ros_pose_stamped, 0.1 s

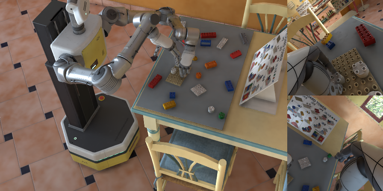R 562 -3 325, 0 0 -100, 100 0 0, 104, tips 9 -10 133, 25 112 135, 7 113 135, -11 113 131. L 589 167 36, 0 0 -100, -9 100 0, 13, tips 15 -31 133, 16 -72 135, 7 -49 68, -11 -47 60. Base. Camera 1070 -1174 1608, -31 55 -78, 91 41 -7
right_pose: {position: {x: 0.5617, y: -0.0025, z: 0.3248}, orientation: {x: -0.707, y: -0.707, z: 0.001, w: 0.000}}
right_gripper: {position: 0.1037}
right_thumb: {thumb_x: 0.0088, thumb_y: -0.0099, thumb_z: 0.1331}
right_index: {index_x: 0.0249, index_y: 0.1122, index_z: 0.1349}
right_middle: {middle_x: 0.0065, middle_y: 0.1127, middle_z: 0.1353}
right_ring: {ring_x: -0.0114, ring_y: 0.1131, ring_z: 0.1313}
left_pose: {position: {x: 0.5892, y: 0.1673, z: 0.0356}, orientation: {x: -0.044, y: 0.999, z: 0.001, w: 0.000}}
left_gripper: {position: 0.0130}
left_thumb: {thumb_x: 0.0154, thumb_y: -0.0311, thumb_z: 0.1334}
left_index: {index_x: 0.0161, index_y: -0.0719, index_z: 0.1346}
left_middle: {middle_x: 0.0069, middle_y: -0.0487, middle_z: 0.0676}
left_ring: {ring_x: -0.0111, ring_y: -0.0466, ring_z: 0.0599}
base: {forward: 0.0000, left: 0.0000, turn_left: 0.000}

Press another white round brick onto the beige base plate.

right_pose: {position: {x: 0.5623, y: -0.0021, z: 0.3249}, orientation: {x: -0.707, y: -0.707, z: 0.002, w: 0.000}}
left_pose: {position: {x: 0.5893, y: 0.1682, z: 0.0325}, orientation: {x: -0.049, y: 0.999, z: -0.001, w: -0.001}}
left_gripper: {position: 0.0001}
left_thumb: {thumb_x: 0.0179, thumb_y: -0.0576, thumb_z: 0.1239}
left_index: {index_x: 0.0206, index_y: -0.0454, index_z: 0.1251}
left_middle: {middle_x: 0.0069, middle_y: -0.0483, middle_z: 0.0679}
left_ring: {ring_x: -0.0111, ring_y: -0.0461, ring_z: 0.0601}
base: {forward: 0.0002, left: -0.0001, turn_left: 0.000}
